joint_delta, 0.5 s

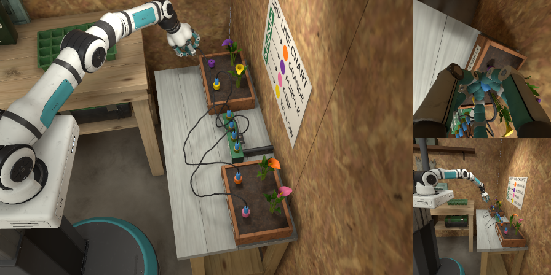R joints -63 75 41 -21 48 94, 491 690 171, 37 15 -92, 88 -36 30, 14, tips 0 -12 142, 9 -3 141, 13 10 144, -13 9 143, -9 -4 141. Torso joints 848. Base. Camera 573 -483 1342, -1 54 -84, 100 0 -2

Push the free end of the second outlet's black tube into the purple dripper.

R480553483151482511486t500503498i495502496m489493493r512493493l505502496 B500500500
